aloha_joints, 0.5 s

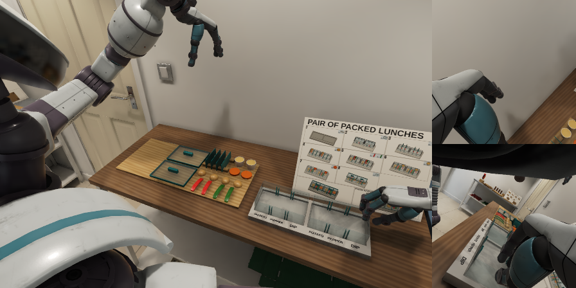R joints 87 48 -70 50 134 -99 -105, 737 -404 91, -10 38 -92, -24 89 39, 12, tips 21 42 153, 29 74 155, 6 74 155. L joints 101 45 -42 106 62 -108 43, 720 240 488, 0 0 -100, -100 0 0, 119, tips 22 14 152, 30 -130 154, 6 -130 154. Torso joints 500. Base. Camera 88 -388 716, 59 57 -57, 66 -75 -6
[1.762, 0.777, -0.741, 1.846, 1.078, -1.879, 0.754, 1.00, 0.022, 0.014, 0.152, 0.030, -0.130, 0.154, 0.006, -0.130, 0.154, 1.514, 0.842, -1.218, 0.866, 2.344, -1.727, -1.841, 0.10, 0.021, 0.042, 0.153, 0.029, 0.074, 0.155, 0.006, 0.074, 0.155, 0.500, 0.000, 0.000, 0.000]

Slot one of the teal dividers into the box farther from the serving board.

[1.763, 0.775, -0.742, 1.842, 1.077, -1.878, 0.752, 1.00, 0.022, 0.014, 0.152, 0.030, -0.130, 0.154, 0.006, -0.130, 0.154, 1.493, 0.874, -1.195, 1.054, 2.434, -1.603, -1.802, 0.09, 0.021, 0.042, 0.153, 0.029, 0.073, 0.155, 0.006, 0.073, 0.155, 0.500, 0.000, 0.000, 0.000]
